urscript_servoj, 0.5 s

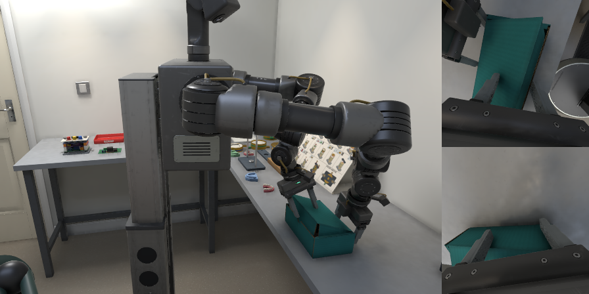R joints 87 11 -125 83 -41 8 -26, 537 -62 46, -5 26 -97, 18 -95 -26, 90. L joints 89 -10 -117 115 -72 -35 134, 407 -31 105, 37 -14 -92, -92 -18 -34, 60. Torso joints 808. Base. Camera 75 -910 624, 5 95 -32, 100 -5 0
servoj([1.5242, 0.1846, -2.1755, 1.4480, -0.7181, 0.1343, -0.4527]) # right
rq_move(46) # right
servoj([1.5469, -0.1750, -2.0359, 2.0075, -1.2640, -0.6123, 2.3427]) # left
rq_move(116) # left
set_torso([0.808])
set_base([0.000, 0.000, 0.0000])

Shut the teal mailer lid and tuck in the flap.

servoj([1.5238, 0.1823, -2.1757, 1.4446, -0.7187, 0.1362, -0.4528]) # right
servoj([1.5175, -0.1480, -1.9725, 1.8879, -1.2310, -0.3779, 2.2244]) # left
rq_move(92) # left
set_base([0.000, 0.000, -0.0003])
